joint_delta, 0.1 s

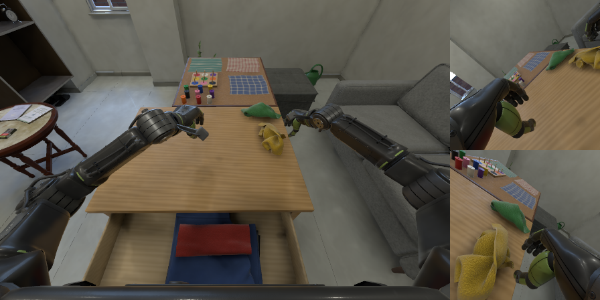R joints 59 47 -64 80 49 -47 38, 641 -284 830, 14 10 -98, 99 0 15, 45, tips 15 17 124, 21 77 125, 4 77 125, -12 77 122, -27 80 109. L joints 49 36 -50 118 24 -74 45, 537 99 929, 33 -8 -94, -90 26 -34, 40, tips 15 -19 124, 21 -74 125, 4 -75 125, -12 -75 122, -28 -76 109. Torso joints 370. Base. Head 0 50. Camera 100 -1 1334, 64 0 -77, 0 -100 0

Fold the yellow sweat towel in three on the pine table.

R495497499497494506503499t500500500i500500500m500500500r500500500l500500500 L500500500500500500500501t500500500i500500500m500500500r500500500l500500500 B500500500
